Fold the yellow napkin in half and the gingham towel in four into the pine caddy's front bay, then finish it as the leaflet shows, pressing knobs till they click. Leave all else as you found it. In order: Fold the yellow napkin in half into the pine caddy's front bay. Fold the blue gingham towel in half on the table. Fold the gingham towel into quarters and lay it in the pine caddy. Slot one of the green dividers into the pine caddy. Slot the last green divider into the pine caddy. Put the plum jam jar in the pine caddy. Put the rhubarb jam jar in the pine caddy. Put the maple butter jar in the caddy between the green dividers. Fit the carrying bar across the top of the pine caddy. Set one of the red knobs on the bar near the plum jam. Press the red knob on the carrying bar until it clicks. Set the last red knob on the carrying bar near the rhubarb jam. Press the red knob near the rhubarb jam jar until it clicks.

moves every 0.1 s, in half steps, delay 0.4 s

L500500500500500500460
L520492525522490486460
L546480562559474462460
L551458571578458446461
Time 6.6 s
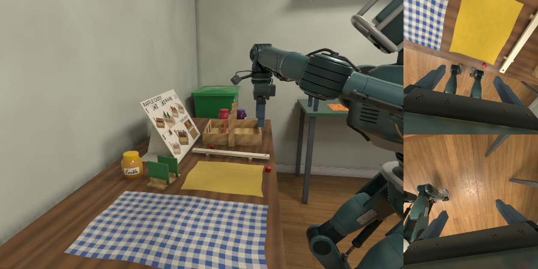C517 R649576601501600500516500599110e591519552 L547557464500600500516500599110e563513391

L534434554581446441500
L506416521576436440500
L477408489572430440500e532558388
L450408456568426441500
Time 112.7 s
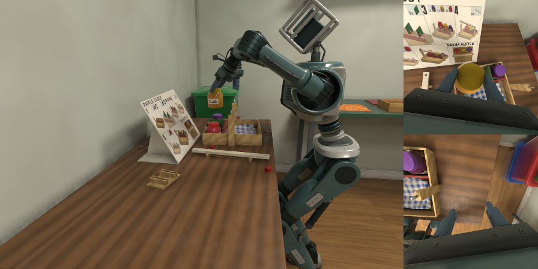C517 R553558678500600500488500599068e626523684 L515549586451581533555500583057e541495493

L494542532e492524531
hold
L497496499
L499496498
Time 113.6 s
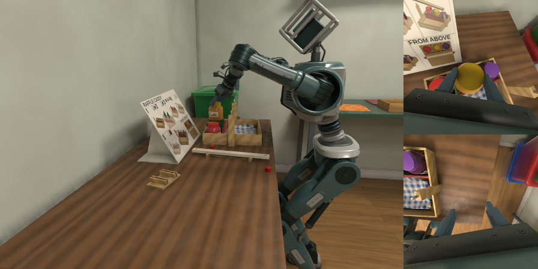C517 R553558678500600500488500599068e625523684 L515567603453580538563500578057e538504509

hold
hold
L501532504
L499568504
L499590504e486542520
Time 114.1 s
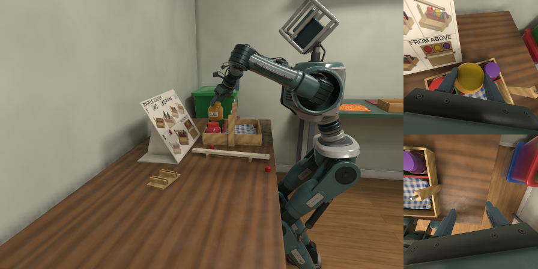C517 R553558678500600500488500599068e625523684 L515567603453580538563500578057e538504509

L500584500e489540517
L502568499e492532513
L501548497e494524506
L500520500
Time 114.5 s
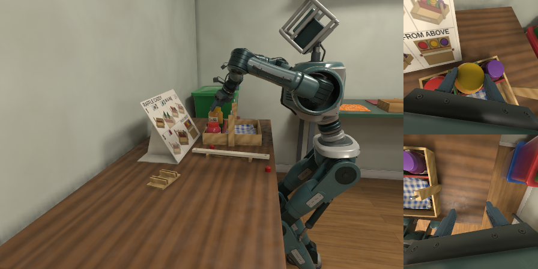C517 R553558678500600500488500599068e626523684 L515579604453580538563500578057e536510512

hold
hold
hold
hold
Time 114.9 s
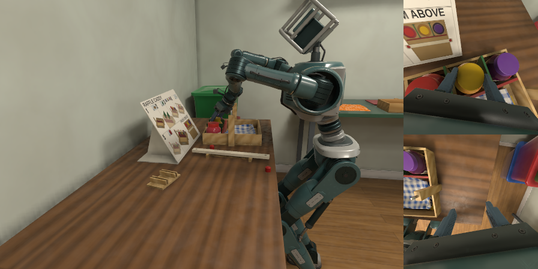C517 R553558678500600500488500599068e626523684 L515590603453580538563500578057e534516514

L500500500500500500511
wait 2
L502502499
L503482497
L504446492
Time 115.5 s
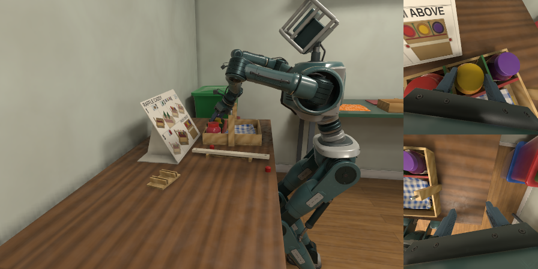C517 R553558678500600500488500599068e626523684 L515590604453580538563500578068e534516514

L509422473500500500480e509450461
L524426442e511444436
L533442420e511452419
L537456408499500498500e513462408
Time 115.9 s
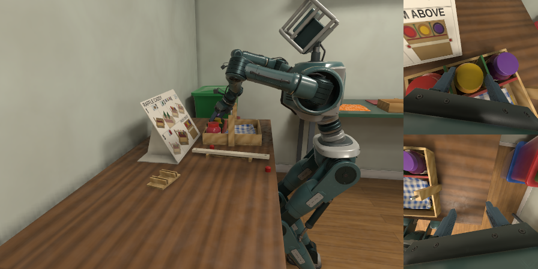C517 R553558678500600500488500599068e626523684 L515583602453580538563500578067e535513512

L539466403498498494500e517470405
L540472400497496491500e521476405
L542482400495496485500e525484404
L544490397493494481500
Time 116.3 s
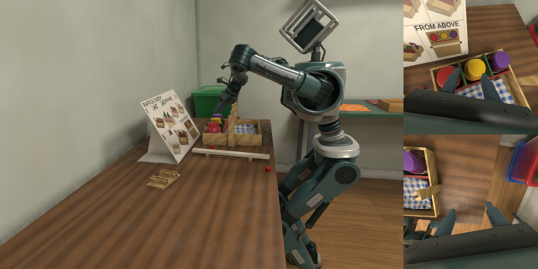C517 R553558678500600500488500599068e626523684 L522571585453580538563500578048e537503496

L545500394489492476500
L546508392488492472500
L547520396484490468500
L547534396483488464500e530522430
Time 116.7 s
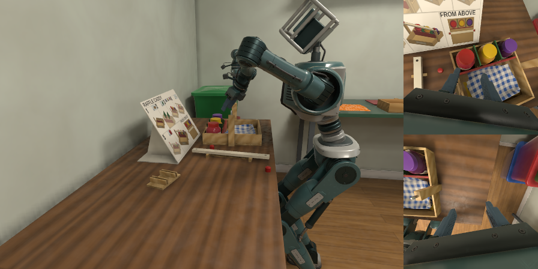C517 R553558678500600500488500599068e626523684 L530567567460585534561497579048e542500476

L546546398479484461500
L545552401477484459500
R500500500 L546560403474484458500
L544562405474482458500
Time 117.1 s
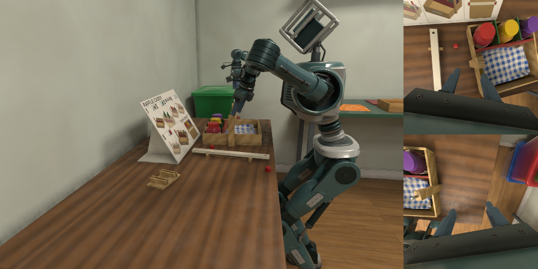C517 R553558678500600500488500599068e626523684 L539571545477595523554493584048e548504458

L543562412472482459500
L537560421474484463500
L528546441480488473500
L515522471489494487500e500506500
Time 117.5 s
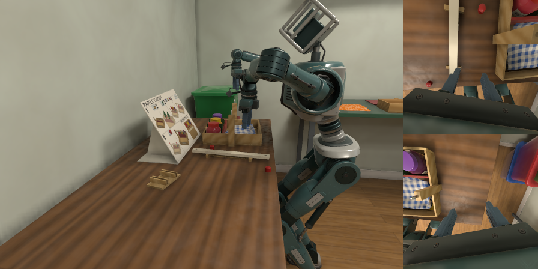C517 R553558678500600500488500599068e626523684 L549582524504600505541494591048e552512448

hold
hold
hold
hold
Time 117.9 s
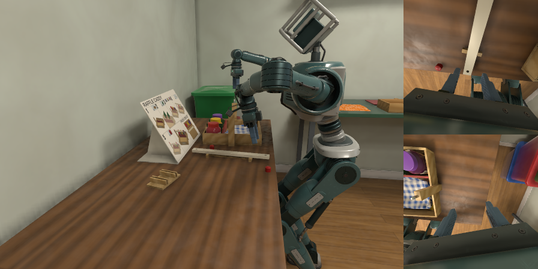C517 R553558677500600500488500599068e626523684 L555591512524597492532500595048e553517445

hold
L499500503
hold
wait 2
L505542496
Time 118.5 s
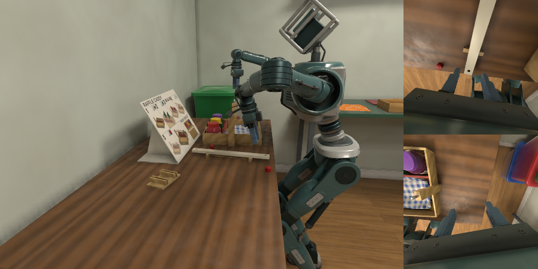C517 R553558678500600500488500599068e626523684 L555591512524597492532500595048e553517445

L510580492e485548501
L510590492e482554504
L503574497500500500460e485548505
L500544500500500500460e491530503
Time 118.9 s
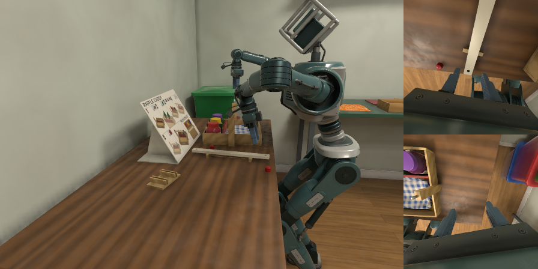C517 R553558678500600500488500599068e626523684 L555597512524597492532500595048e552518445

L500516500500500500460
L500502500501500502462
hold
hold
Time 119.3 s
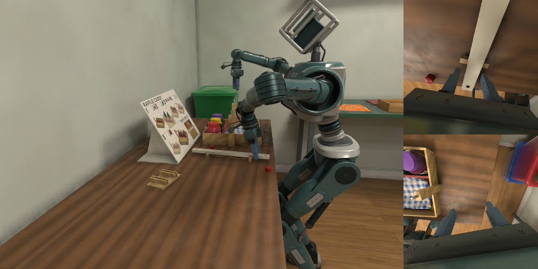C517 R553558678500600500488500599068e626523684 L556610511524597492532500595034e549528446

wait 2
L492468507500506500500
L478436516501514502500
L460422529503528503500
L444426539504538505500
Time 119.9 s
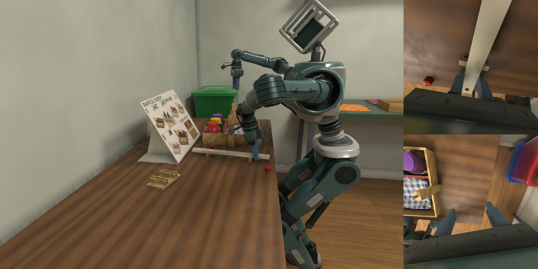C517 R553558678500600500488500599068e626523684 L556610511524597492532500595027e549528446

L439430548504542505500
L439432554502544506500e472458557
L443434559501544504500e471460568
L444436563501544504500e474464569
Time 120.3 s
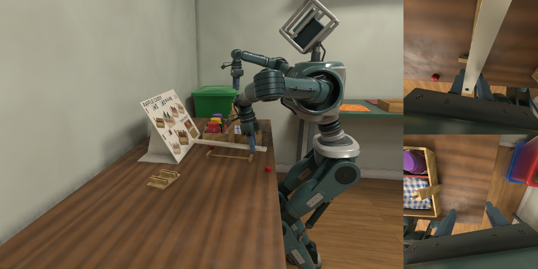C517 R553558678500600500488500599068e626523684 L550598516521597490546499589027e547521451

L448440568501544504500
L451442571501544504500
L455442576499544503500
L458444579499544503500
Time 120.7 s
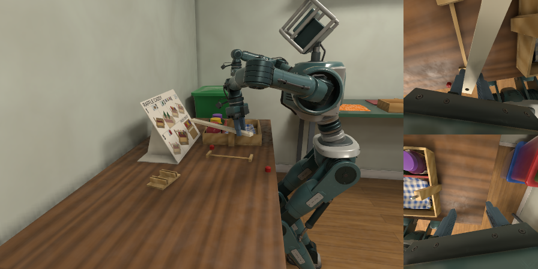C517 R553558678500600500488500599068e626523684 L538583527515598486571499570027e541513464

L464450583499546503500
L469456584496550501500e495480593
L483468583496552501500
L499480579496550501500
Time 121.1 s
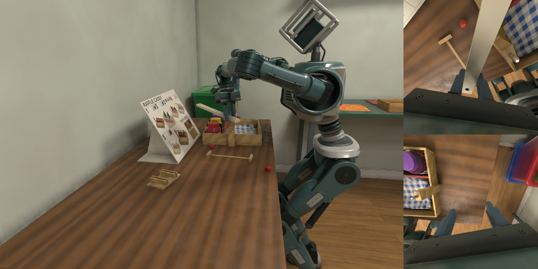C517 R553558678500600500488500599068e626523684 L528571543509598481590500543027e536509481

L517502566494548500500
L531518550494542500500
L525518529497526499500
hold
